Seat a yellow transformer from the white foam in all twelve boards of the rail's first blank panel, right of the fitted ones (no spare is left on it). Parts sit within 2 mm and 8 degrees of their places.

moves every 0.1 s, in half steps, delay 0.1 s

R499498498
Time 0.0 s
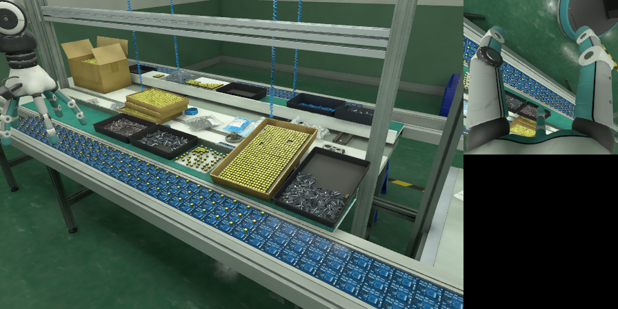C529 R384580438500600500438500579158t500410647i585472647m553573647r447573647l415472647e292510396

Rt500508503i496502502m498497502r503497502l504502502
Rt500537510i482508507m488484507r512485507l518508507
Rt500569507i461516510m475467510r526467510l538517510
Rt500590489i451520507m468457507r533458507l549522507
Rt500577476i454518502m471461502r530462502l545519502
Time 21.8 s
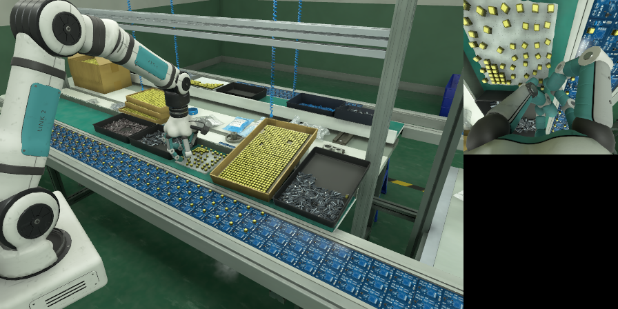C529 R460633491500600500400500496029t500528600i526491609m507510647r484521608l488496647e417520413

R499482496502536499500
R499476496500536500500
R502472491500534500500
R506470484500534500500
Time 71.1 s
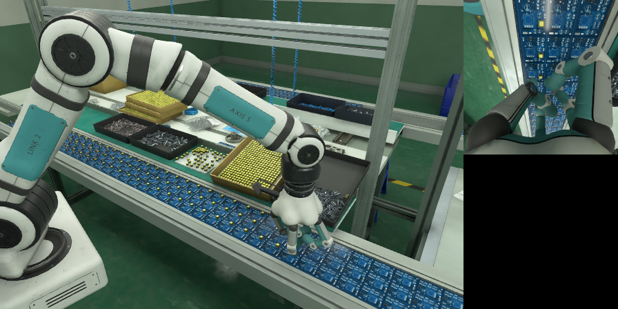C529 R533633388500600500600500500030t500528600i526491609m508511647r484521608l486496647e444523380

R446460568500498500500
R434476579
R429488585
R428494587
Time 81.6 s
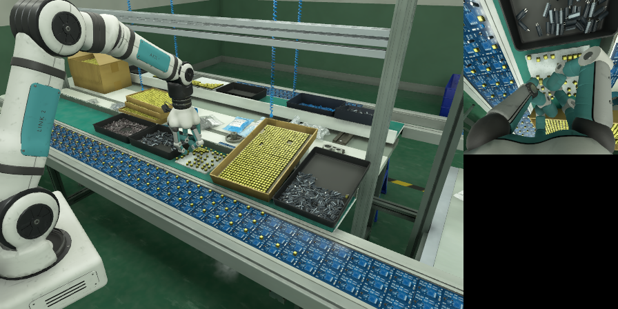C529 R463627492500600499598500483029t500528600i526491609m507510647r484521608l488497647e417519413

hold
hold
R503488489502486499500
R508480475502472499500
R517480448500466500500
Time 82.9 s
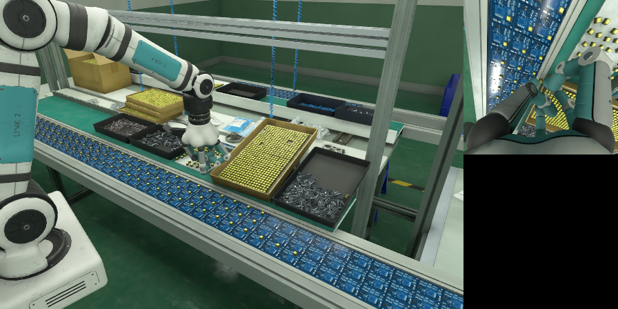C529 R481624454500600500592500540029t500528600i526491609m507510647r484521608l488497647e415512394

R565502408500466500500
R568502412498464499500
R570502413498464499500
R570502413499466498500
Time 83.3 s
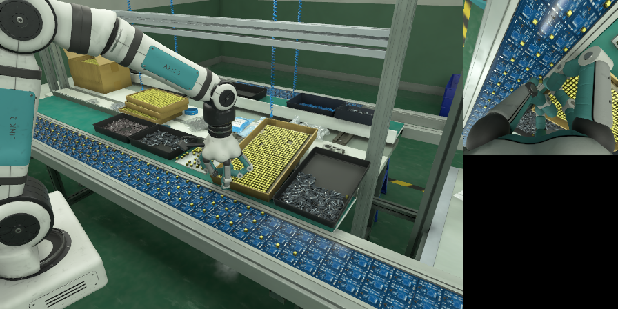C529 R495625435500600500578500562029t500528600i526491609m507510647r484521608l488497647e418512389

R570502413499466498500
R570500413498466499500
R570502413498466501500
R570502413500464500500
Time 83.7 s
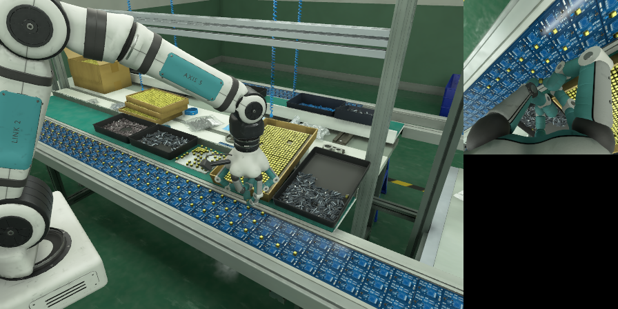C529 R511625417500600500560500580029t500528600i526491609m507510647r484521608l488497647e425514387

R570502413499464498500
R568502414499466498500
R569502416499466498500
R571504415499466498500
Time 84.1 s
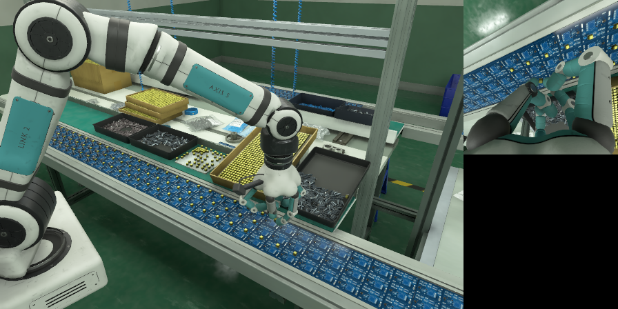C529 R526626399499600501538499593029t500528600i526491609m507510647r484521608l488497647e435518383

R569508416498466499500
R563518424498466499500
R552528437499466498500
R530534463499472498500
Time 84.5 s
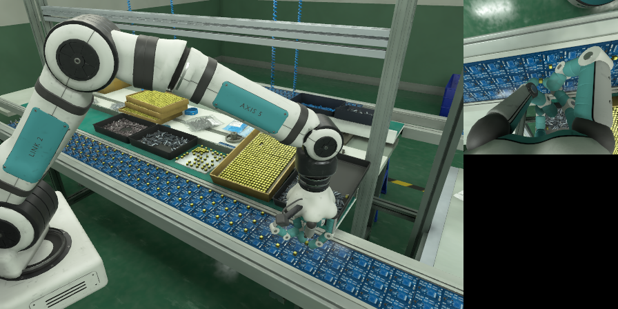C529 R541629382499600500513500599029t500528600i526491609m507510647r484521608l488497647e447524379

R509534487499480498500
R498526499499488498500
R498518501
R498512501
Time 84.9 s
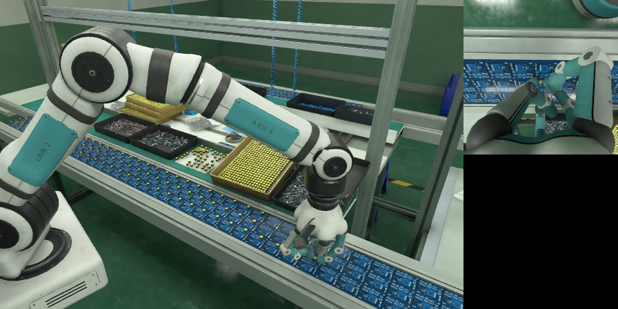C529 R544636379500600501500499600029t500528600i526491609m507510647r484521608l488497647e452528377

R498508501
hold
hold
hold
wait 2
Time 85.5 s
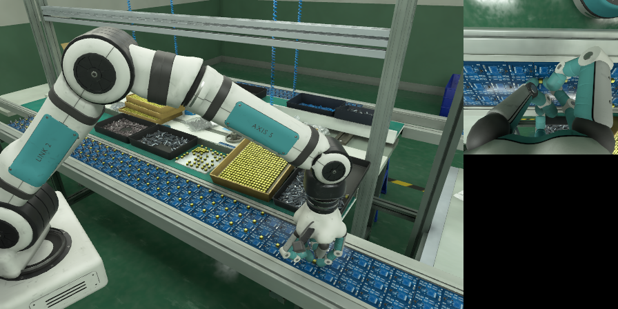C529 R544638379500600500500500600029t500528600i526491609m507510647r484521608l488497647e453529377

hold
hold
R496498501
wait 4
R498498501
hold
hold
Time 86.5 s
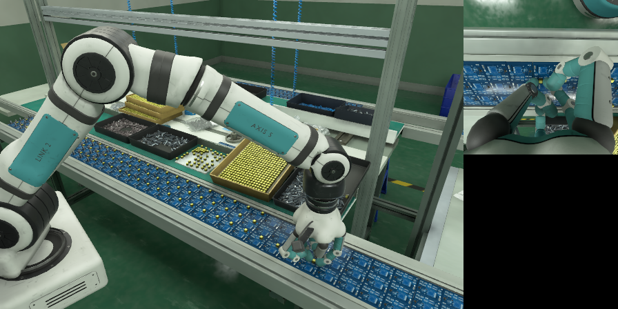C529 R543638379500600500500500600029t500528600i526491609m507510647r484521608l488497647e452529377

hold
Rm501502500l498499500
hold
hold
hold
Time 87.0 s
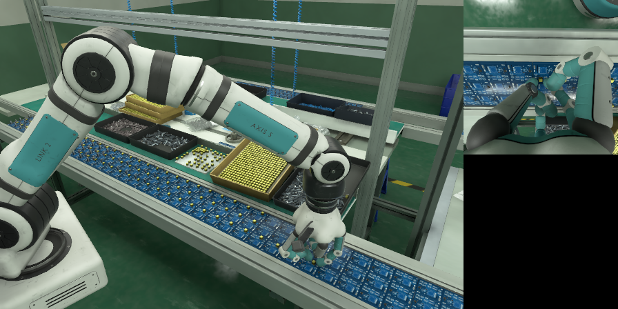C529 R543638379500600500500500600030t500528600i526491609m508511646r484521608l487496646e452529377

hold
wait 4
R498482501
R496468501500504500500
R488456511500516500500
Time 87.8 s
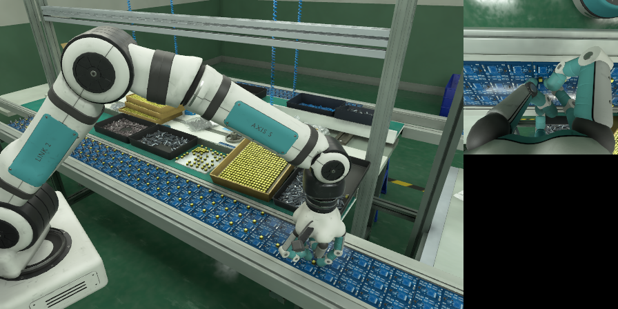C529 R543637379500600500500500600030t500528600i526491609m508511647r484521608l486496647e452528377

R478454526500528500500
R462462545500532500500
R449476557500534500500
R445486564500534500500
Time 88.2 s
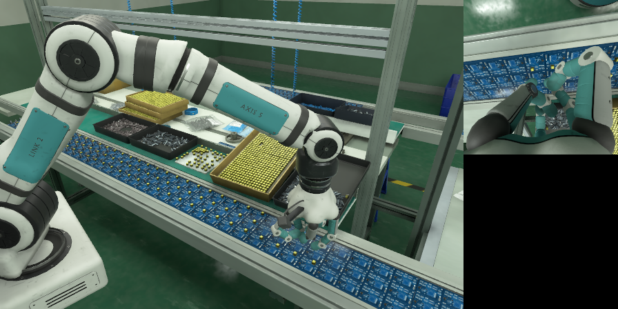C529 R539628385500600500517500599030t500528600i526491609m508511647r484521608l486496647e446524379

R443490565500534500500
R443494565501534502500
R443496565501534502500
R445496566500534500500
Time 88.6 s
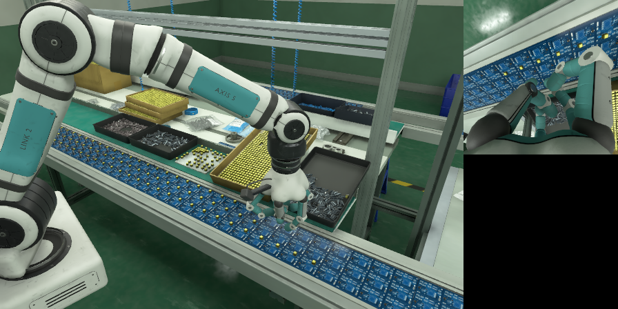C529 R527626398500600500542500591030t500528600i526491609m508511647r484521608l486496647e436518383

R445496566502536499500
R445496564502536501500
R445494564502534501500
R445496564500534500500
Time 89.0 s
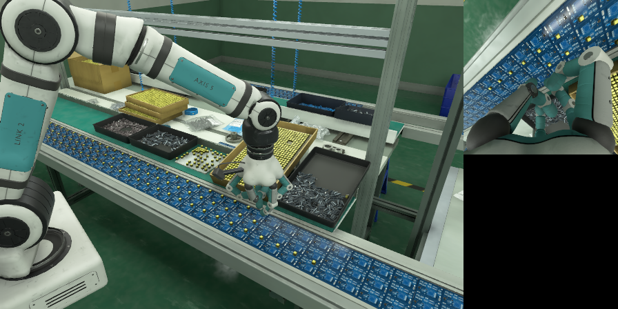C529 R515626412501600500564500577030t500528600i526491609m508511647r484521608l486496647e429515386

R445496564500534500500
R445496564502534501500
R445496564502534501500
R445496564501534502500
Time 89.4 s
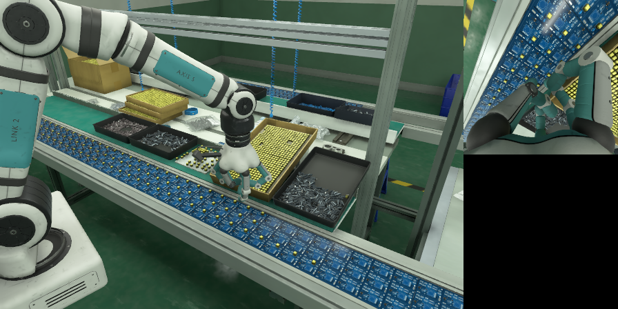C529 R503625426501600500581500559030t500528600i526491609m508511647r484521608l486496647e422513388

R445496566500534500500
R447496566502534499500
R449494565502534501500
R454496570502536501500
